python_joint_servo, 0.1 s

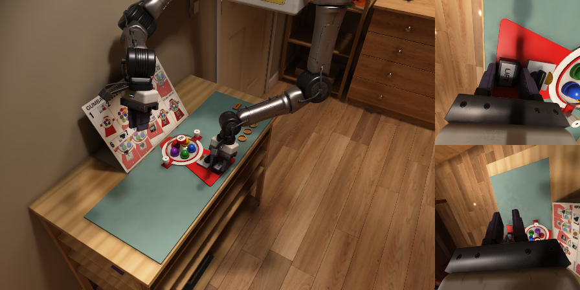R joints 58 15 -58 75 41 -81 52, 666 -69 377, 38 11 -92, -6 -99 -14, 20. L joints 11 9 -50 75 0 -61 46, 409 46 42, 34 -4 -94, -9 -100 1, 43. Torso joints 699. Base. Camera 1185 494 999, -62 -37 -69, -51 86 0
right.servo_j([1.009, 0.265, -1.011, 1.304, 0.723, -1.405, 0.912])
right.gripper.move(0.020)
left.servo_j([0.186, 0.155, -0.874, 1.315, -0.004, -1.059, 0.798])
left.gripper.move(0.043)
torso.move(0.699)
base.move(0.000, 0.000, 0.000)

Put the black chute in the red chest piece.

left.servo_j([0.179, 0.161, -0.873, 1.342, -0.005, -1.077, 0.799])
